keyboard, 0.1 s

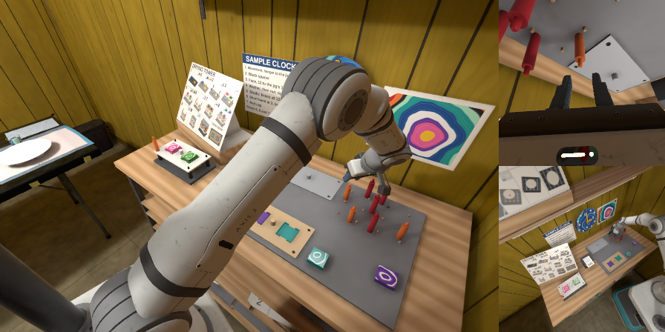R 326 548 603, -9 87 49, -98 0 -19, 30. Camera 660, -2 63 78, 100 4 0

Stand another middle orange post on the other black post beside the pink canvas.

> f4
